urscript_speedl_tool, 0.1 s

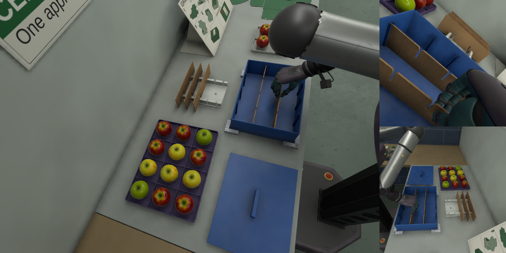R 277 711 524, -7 100 -2, -97 -6 22, 0, tips 16 38 125, 21 55 126, 4 53 125, -13 51 121, -27 50 109. Base. Camera 770, -11 87 49, 99 13 0

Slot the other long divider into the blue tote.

speedl(in_tool([0.000, 0.000, -0.004, 0.00, 0.00, 0.00]), a=5)
rq_move(237)
set_thumb([-0.001, -0.025, 0.002])
set_index([0.000, 0.023, 0.001])
set_middle([0.000, 0.026, 0.001])
set_ring([0.000, 0.025, 0.000])
set_little([0.000, 0.021, 0.000])
set_base([0.000, 0.000, 0.00])
